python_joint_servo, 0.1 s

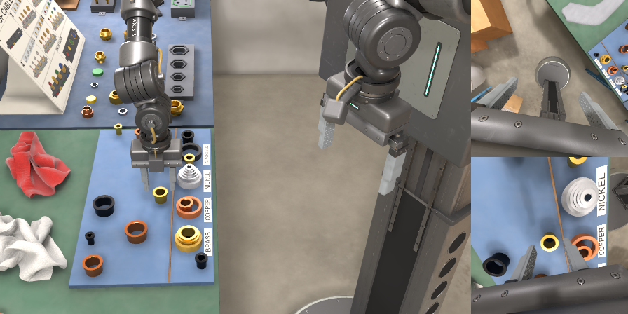R joints 80 52 -119 109 -56 -17 -93, 407 -369 63, 0 -1 -100, -83 55 0, 49. L joints 133 23 -96 131 -70 36 -158, 362 136 465, 0 0 -100, 0 -100 0, 110. Torso joints 904. Camera 895 547 1020, -47 -60 -65, -80 60 2
right.servo_j([1.391, 0.903, -2.082, 1.896, -0.979, -0.305, -1.624])
right.gripper.move(0.049)
left.servo_j([2.317, 0.410, -1.683, 2.293, -1.227, 0.631, -2.754])
left.gripper.move(0.110)
torso.move(0.904)

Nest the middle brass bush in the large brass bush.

right.servo_j([1.367, 0.893, -2.083, 1.874, -0.959, -0.313, -1.638])
left.servo_j([2.317, 0.411, -1.684, 2.293, -1.227, 0.631, -2.755])
